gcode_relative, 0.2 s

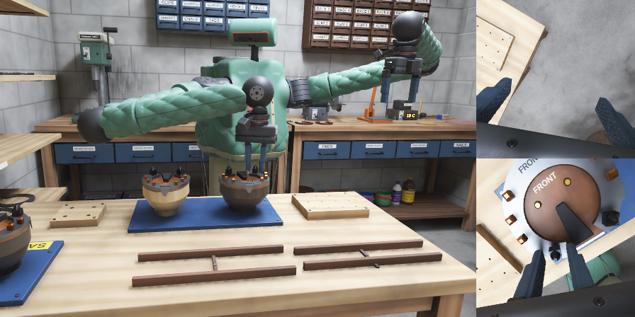R 660 -306 947, 0 0 -100, -63 -78 0, 28. L 734 147 1141, 0 0 -100, 0 100 0, 110. Base. Camera 1479 -758 1198, -87 42 -24, 43 90 2

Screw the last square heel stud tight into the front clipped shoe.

T1 G91 G1 X0.0 Y0.0 Z0.0 A0.0 B0.0 C0.0 S29.9
